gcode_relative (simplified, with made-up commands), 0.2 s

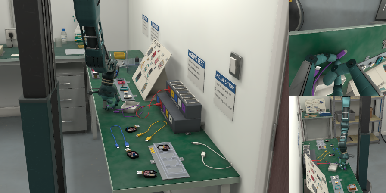R 129 410 14, 6 43 -90, 36 83 42, 17, tips 0 -13 144, -18 -11 99, -14 8 152. Base. Camera 294 -1477 775, 1 94 -35, 100 -1 1

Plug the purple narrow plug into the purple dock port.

G91 G1 X0.0 Y0.0 Z0.0 A0.0 B0.0 C0.0 S0.0
M100 (thumb) 0.0 1.5 0.8
M100 (middle) 10.2 -5.7 -7.4
